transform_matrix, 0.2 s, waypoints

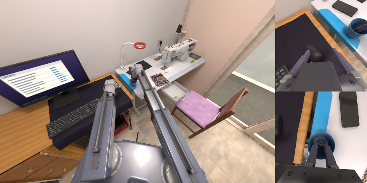R 726 179 796, 22 25 -94, 76 -65 1, 20. L 590 315 828, 57 15 -81, 26 -97 0, 80. Camera 37 14 1478, 64 11 -76, 17 -99 0
right matrix: 0.606 0.764 0.222 0.726 0.721 -0.645 0.253 0.179 0.337 0.006 -0.942 0.796; gripper: 0.020
left matrix: 0.783 0.257 0.567 0.590 0.207 -0.966 0.152 0.315 0.587 -0.001 -0.810 0.828; gripper: 0.080

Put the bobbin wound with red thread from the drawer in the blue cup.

right matrix: 0.626 0.764 0.157 0.727 0.742 -0.645 0.182 0.180 0.241 0.003 -0.971 0.790; gripper: 0.016
left matrix: 0.784 0.251 0.569 0.590 0.205 -0.968 0.144 0.314 0.586 0.004 -0.810 0.828
